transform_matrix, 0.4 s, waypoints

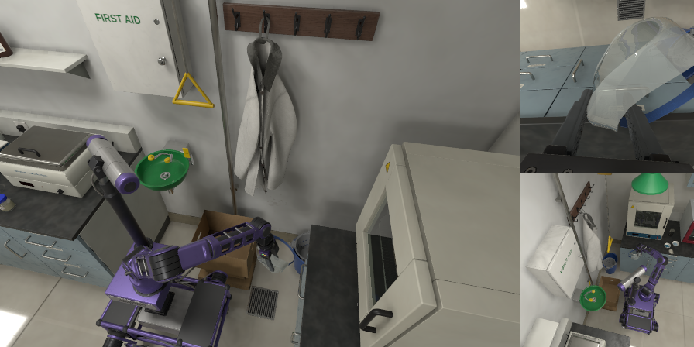R 545 139 923, 26 -7 -96, 18 98 -2, 44. Camera 597 -403 2047, -14 68 -72, 98 20 0
matrix: -0.947 0.184 0.264 0.545 0.172 0.983 -0.066 0.139 -0.272 -0.017 -0.962 0.923; gripper: 0.044

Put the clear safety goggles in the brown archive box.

matrix: -0.973 0.061 0.222 0.431 0.055 0.998 -0.032 0.225 -0.224 -0.018 -0.974 0.865; gripper: 0.041
